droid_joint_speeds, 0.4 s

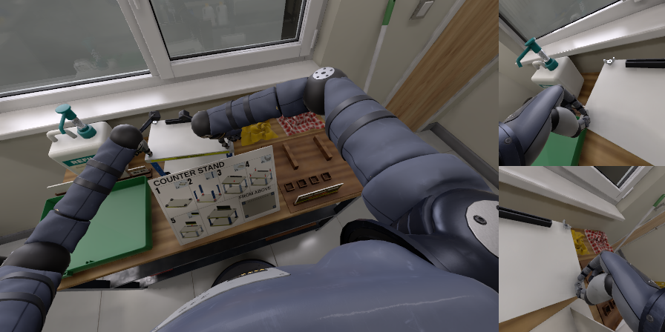R joints 82 16 -110 82 53 -88 126, 590 -108 211, 1 0 -100, 64 -77 0, 5, tips 9 32 124, 16 59 125, 6 44 73, -9 41 65, -22 39 58. L joints 43 25 -48 85 13 -83 79, 643 189 214, 9 -12 -99, -80 -59 0, 0, tips 18 -38 123, 16 -59 125, 7 -43 72, -10 -41 64, -21 -39 59. Torso joints 836. Base. Head -20 57. Camera 115 -26 774, 51 -19 -84, -34 -94 0

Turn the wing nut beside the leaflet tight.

[-0.13, -0.32, 0.22, -0.70, 0.42, -0.51, 0.67, 0.98, 0.000, 0.000, 0.000, 0.000, 0.000, 0.000, 0.000, 0.000, 0.000, 0.000, 0.000, 0.000, 0.000, 0.000, 0.000, 0.11, 0.22, -0.11, 0.00, 0.51, 0.48, -1.03, 1.00, 0.002, -0.019, -0.005, 0.002, 0.017, -0.005, 0.000, 0.000, -0.003, 0.000, 0.000, -0.008, 0.002, 0.000, -0.008, -0.007, 0.000, 0.000, 0.000, 0.00, 0.00]
